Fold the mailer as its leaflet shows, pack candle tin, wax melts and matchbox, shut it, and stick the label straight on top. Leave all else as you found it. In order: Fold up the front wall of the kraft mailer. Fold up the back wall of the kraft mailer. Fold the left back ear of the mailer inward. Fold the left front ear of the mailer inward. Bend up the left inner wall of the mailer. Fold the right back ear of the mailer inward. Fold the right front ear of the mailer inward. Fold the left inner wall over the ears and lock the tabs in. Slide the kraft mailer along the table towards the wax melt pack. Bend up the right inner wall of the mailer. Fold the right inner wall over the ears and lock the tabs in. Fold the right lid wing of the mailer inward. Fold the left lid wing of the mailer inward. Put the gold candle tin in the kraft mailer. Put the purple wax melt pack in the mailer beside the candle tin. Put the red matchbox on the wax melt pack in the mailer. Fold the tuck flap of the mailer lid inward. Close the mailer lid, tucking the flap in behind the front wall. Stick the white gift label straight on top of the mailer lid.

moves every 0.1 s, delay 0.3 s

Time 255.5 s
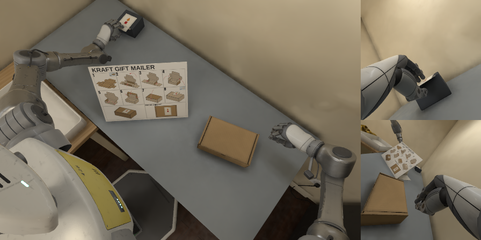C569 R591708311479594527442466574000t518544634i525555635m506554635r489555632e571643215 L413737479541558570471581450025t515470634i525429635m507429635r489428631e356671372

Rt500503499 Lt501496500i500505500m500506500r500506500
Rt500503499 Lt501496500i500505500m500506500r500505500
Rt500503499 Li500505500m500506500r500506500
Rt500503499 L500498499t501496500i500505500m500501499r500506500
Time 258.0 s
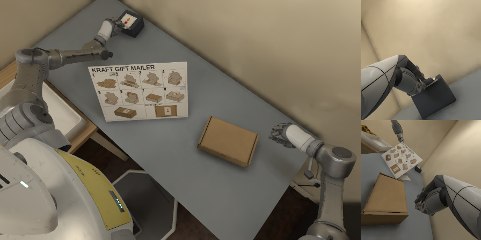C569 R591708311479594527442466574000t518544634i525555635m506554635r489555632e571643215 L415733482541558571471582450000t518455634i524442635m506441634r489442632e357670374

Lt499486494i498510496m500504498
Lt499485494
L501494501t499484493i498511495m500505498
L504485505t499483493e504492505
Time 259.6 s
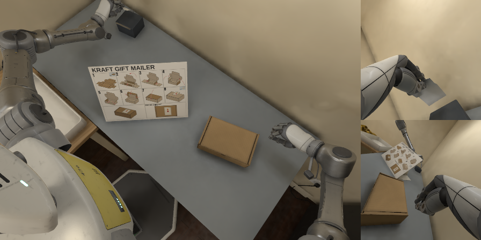C569 R591708311479594527442466574000t518544634i525555635m506554635r489555632e571643215 L420708490541557571471582451000t518453633i524442635m507441634r489446630e352651378

Lt496487495i498510496m500504498
Lt496487495
L506493490501502499500t496488495r500499500
L520483474501507499500t495489496i499510496
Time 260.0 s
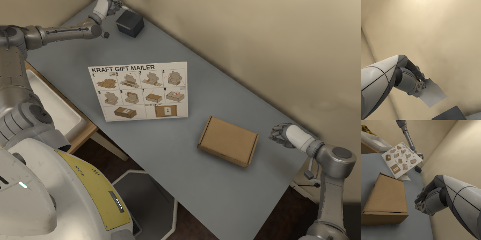C569 R591708311479594527442466574000t518544634i525555635m506554635r489555632e571643215 L421702486543557570471582451000t518453633i525442635m506441634r489446630e350647378

L533475462502511498500t495490496i499509496m500503498
L539471457502512498500t495489495
L540471456502513498500t495487495i498510496m499504498
L540472457501513498500t496485494e499483501
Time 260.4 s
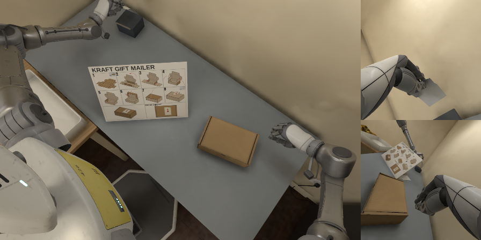C569 R591708311479594527442466574000t518544634i525555635m506554635r489555632e571643215 L425700482546556569469583453000t518453633i525442635m507441634r489445630e348644377

L540473457501514497500t496485494i498511496e500486501
L540472457502514497500t495485494m500505498e502489502
L540472456502513497500t495485494i497511495
L540472456502513498500t495485494
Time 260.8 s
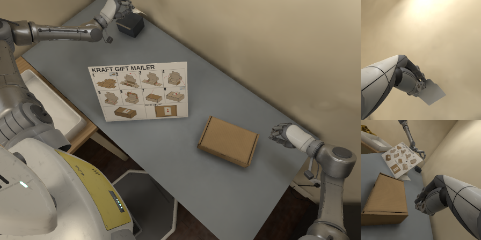C569 R591708311479594527442466574000t518544634i525555635m506554635r489555632e571643215 L441689465558553561464585461000t518453633i525442635m506441634r489445630e346636377

L540471457502513498500t495485494
L540472457502514498500t495485494
L540472457501514497500t495485494
L541472457501513497500t494485494
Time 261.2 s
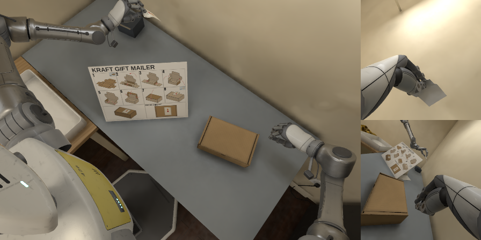C569 R591708311479594527442466574000t518544634i525555635m506554635r489555632e571643215 L456679449569550552461586468000t518453633i525442635m506442634r489445630e346631377

L542474457502513497500t494485494
L543477456502512498500t494485494
L545482456501511498500t494485494
L547487457501510498500t494486494
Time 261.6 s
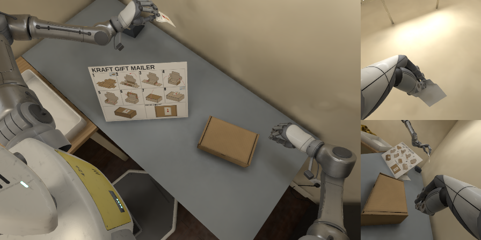C569 R591708311479594527442466574000t518544634i525555635m506554635r489555632e571643215 L473668432579547540459588477000t518453633i525442635m506442634r489445630e349630379

L548493458501508499500t494486494
L550499458500506500500t493486494
L551504459500505500500t493486494
L551508460500504500500t493486494
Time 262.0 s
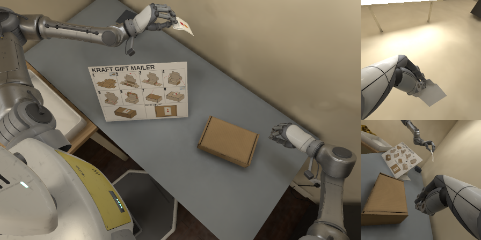C569 R591708311479594527442466574000t518544634i525555635m506554635r489555632e571643215 L494660412586544527459590487000t518453633i525442635m506442634r489445630e357635383

L551509461500503500500t493486494
L550510461500503500500t493486494
L550510461500503500500t493485494
L550510461500503500500t493485494
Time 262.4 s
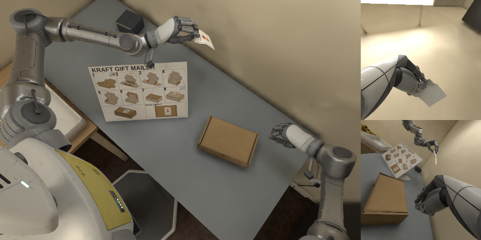C569 R592708311479594527442466574000t518544634i525555635m506554635r489555632e571643215 L513661398587543522458590490000t518454633i525442635m506442634r489445630e375642389

L550510462500503500500t493485494
L550511462500503501500t493485494
L541508469t493485494
L521503483500501500500t493485494
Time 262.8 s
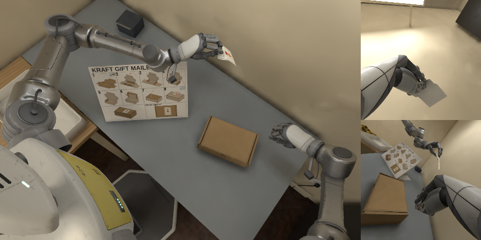C569 R592708311479594527442466574000t518544634i525555635m506554635r489555632e571643215 L537666381588543518458590491000t518454633i525442635m506442634r489445630e397650391

L504500495t493485494
Lt494488495i498510496m500504498
Lt495491497i499508497m500503499r500499501
Lt495491497
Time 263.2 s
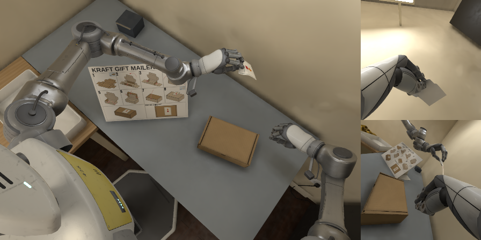C569 R592708310479594527442466574000t518544634i525555635m506554635r489555632e571643215 L554670369589544515457590493000t518454633i525442635m506442634r489445630e415654389

Lt495491497
L499500501t495490496i498507497r500501500
L498500502t495490496
Lt495490496
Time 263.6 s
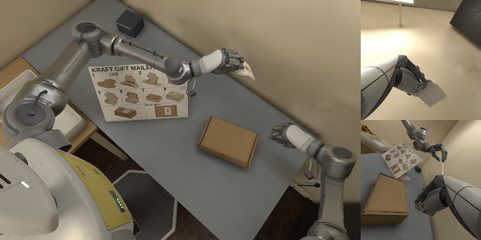C569 R591708311479594527442466574000t518544634i525555635m506554635r489555632e571643215 L553669369589543515457590493000t518454633i525442635m506442634r489444630e415655389

Lt495490496
Lt495490496r500501500
Lt495490496
Lt495490496 B498496503
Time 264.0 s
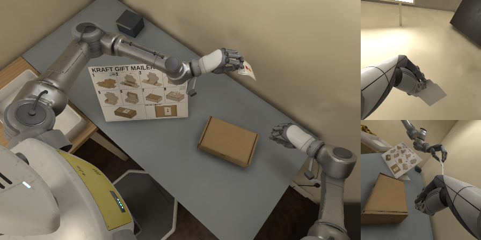C569 R592708310479594527442466574000t518544634i525555635m506554635r489555632e571643215 L553670369589544515457590493000t518454633i525442635m506442635r489445631e415655389

Lt495490496m500503498 B494486510
L499498498t495490496r500501500 B490473519
Lt495490496 B486462528
Lt495490497 B482452534
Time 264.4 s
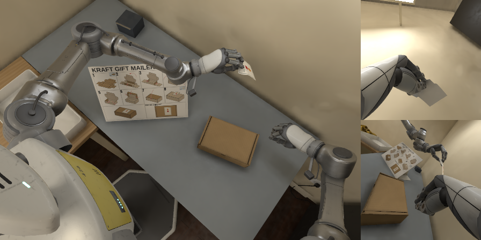C569 R592708311479594527441466574000t518544634i525555635m506554635r489555632e571643215 L553670369589544515457590492000t518454633i525442635m506442635r489445631e415655388

Lt495490497 B479444540
Lt495490496r500501500 B477439543
Lt495490496 B477437546
Lt495490496i498508497 B477437545
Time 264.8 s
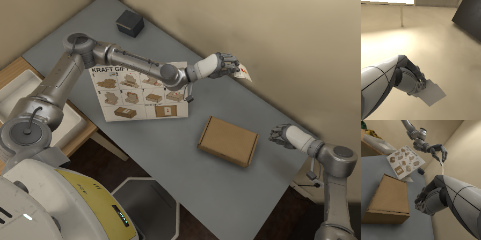C569 R591708309477594525436466569000t518544634i525555635m506554635r489555632e578643211 L548670364587543522458590489000t518454633i525442635m507442634r489446631e409654373

Lt495490496 B478440543
Lt495490496 B480446539
Lt495490497 B483454533
R498499501500500500500 Lt495490497 B486463526
